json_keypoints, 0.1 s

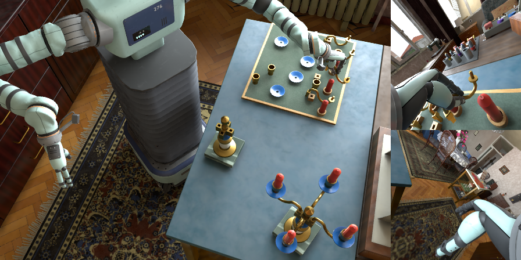R 360 -470 241, 0 0 -100, 90 -43 1, 81, tips 12 -8 104, 17 86 105, 4 87 105. L 505 543 81, 22 9 -97, -29 -95 -15, 1, tips 13 -29 105, 18 -42 105, 4 -44 105. Base. Camera 986 -366 1258, -44 24 -87, 57 82 -6
{"right": {"points": [359.1, -469.5, 361.3, 314.2, -448.3, 241.0, 405.1, -491.4, 241.5], "thumb": [12.4, -7.6, 103.8], "index": [17.3, 86.3, 105.2], "middle": [4.0, 87.2, 104.8]}, "left": {"points": [478.2, 533.1, 197.8, 501.6, 533.4, 79.6, 507.7, 553.4, 82.8], "thumb": [12.5, -29.4, 104.5], "index": [17.7, -42.0, 105.4], "middle": [3.8, -44.3, 105.2]}, "base": [0.0, 0.0, 0.000]}

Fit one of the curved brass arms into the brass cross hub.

{"right": {"points": [358.9, -470.2, 361.0, 314.0, -448.8, 240.8, 404.9, -491.9, 241.2], "thumb": [12.4, -8.1, 103.8], "index": [17.3, 87.0, 104.7], "middle": [3.9, 87.0, 104.8]}, "left": {"points": [475.8, 520.0, 243.1, 500.5, 520.2, 125.3, 507.1, 539.4, 128.5], "thumb": [13.5, -36.4, 102.5], "index": [17.4, -42.4, 104.5], "middle": [3.9, -43.0, 104.6]}, "base": [0.0, -0.1, 0.000]}
